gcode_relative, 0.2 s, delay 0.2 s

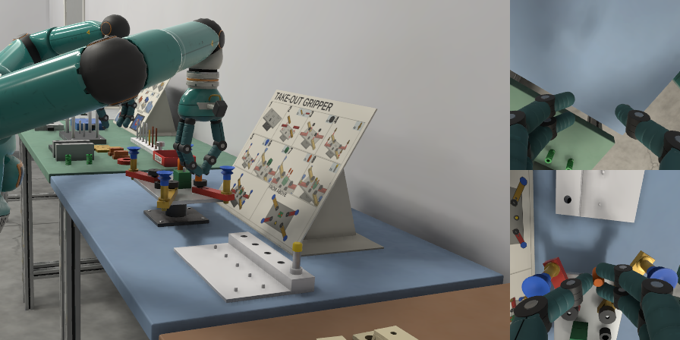R 505 -197 989, 0 0 -100, -96 -29 -1, 2, tips 0 -10 146, 12 9 147, -12 8 147. L 392 334 1005, 0 0 -100, -78 -63 0, 41, tips 0 30 145, 12 -29 146, -12 -29 146. Base. Camera 250 -1367 1217, 29 94 -19, 96 -29 5

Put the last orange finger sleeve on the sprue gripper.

T1 G91 G1 X-0.6 Y43.5 Z3.2 A0.2 B-0.2 C7.1 S0.2
T2 G91 G1 X0.0 Y0.0 Z0.0 A0.0 B0.0 C0.0 S41.2
